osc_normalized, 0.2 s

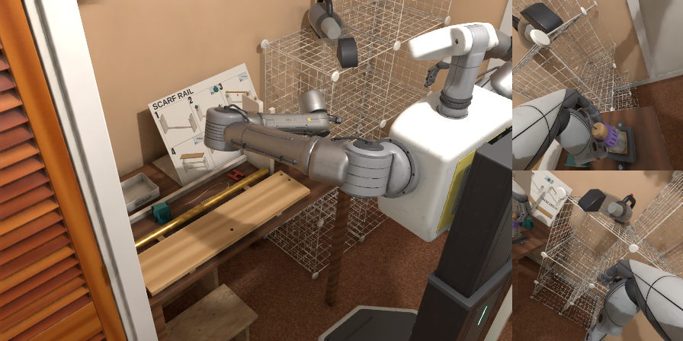R 355 -511 241, 0 0 -100, 100 0 0, 104, tips 9 -10 133, 25 112 135, 7 113 135, -11 113 131. L 531 -94 117, 0 3 -100, -56 83 2, 36, tips 14 -25 134, 25 -77 135, 6 -77 135, -11 -76 131. Base. Camera -406 933 1107, 61 -49 -63, -63 -77 -1

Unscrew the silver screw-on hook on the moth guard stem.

[0.000, 0.000, 0.000, 0.000, 0.000, 0.000, -1.00, 0.000, 0.000, 0.000, 0.000, 0.000, 0.000, 0.000, 0.000, 0.000, 0.000, 0.000, 0.000, 0.000, -0.006, 0.002, -0.009, -0.009, -0.449, 0.28, 0.000, 0.000, 0.000, 0.000, 0.000, 0.000, 0.000, 0.000, 0.000, 0.000, 0.000, 0.000, 0.000, 0.000, 0.000]
